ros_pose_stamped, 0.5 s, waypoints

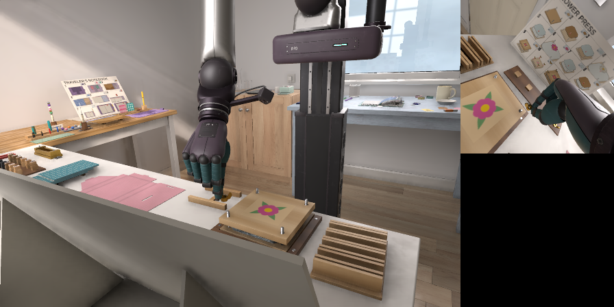R 554 -66 92, 0 0 -100, 97 26 0, 0, tips 15 41 124, 16 53 126, 6 44 63, -10 41 57, -21 41 52. Base. Camera 974 199 331, -83 -46 -31, -46 88 -6
pose: {position: {x: 0.5537, y: -0.0661, z: 0.0917}, orientation: {x: 0.610, y: 0.793, z: 0.000, w: 0.001}}
gripper: {position: 0.0000}
thumb: {thumb_x: 0.0148, thumb_y: 0.0406, thumb_z: 0.1239}
index: {index_x: 0.0165, index_y: 0.0533, index_z: 0.1255}
middle: {middle_x: 0.0063, middle_y: 0.0439, middle_z: 0.0633}
ring: {ring_x: -0.0097, ring_y: 0.0410, ring_z: 0.0570}
little: {little_x: -0.0214, little_y: 0.0407, little_z: 0.0517}
base: {forward: 0.0000, left: 0.0000, turn_left: 0.000}

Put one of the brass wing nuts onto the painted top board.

pose: {position: {x: 0.5486, y: -0.0621, z: 0.0925}, orientation: {x: 0.611, y: 0.792, z: -0.001, w: 0.000}}
thumb: {thumb_x: 0.0161, thumb_y: 0.0514, thumb_z: 0.1201}
index: {index_x: 0.0177, index_y: 0.0429, index_z: 0.1212}
middle: {middle_x: 0.0063, middle_y: 0.0449, middle_z: 0.0626}
ring: {ring_x: -0.0106, ring_y: 0.0437, ring_z: 0.0554}
little: {little_x: -0.0214, little_y: 0.0417, little_z: 0.0508}
base: {forward: -0.0001, left: 0.0000, turn_left: 0.000}
